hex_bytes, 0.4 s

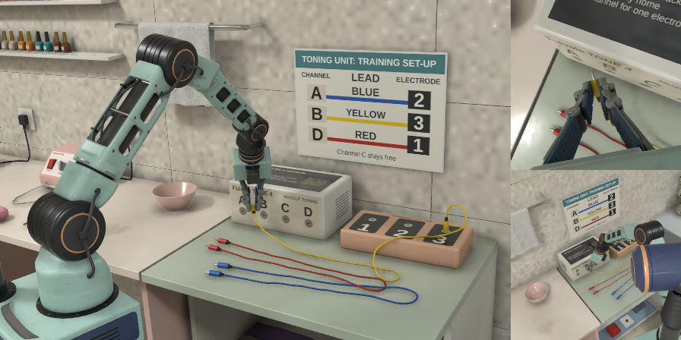R -43 632 1625, -3 89 46, 100 0 7, 11. Camera 728, -2 31 95, 100 6 0

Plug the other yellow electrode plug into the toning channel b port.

7BB7F181B5308B0CC2FFF
